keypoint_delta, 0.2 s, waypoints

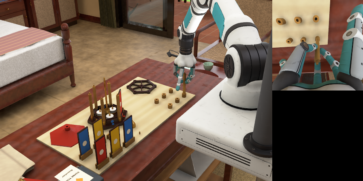R 213 770 1475, 0 100 0, 99 0 -11, 9, tips 0 -14 147, 110 -36 132, 7 10 147, -7 10 147, -110 -36 132. Base. Camera 875, -2 49 87, 100 4 0

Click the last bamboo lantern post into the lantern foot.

R500500501508500498490500500t500525483i495502504m486482484r513483485l505502505 B500500500
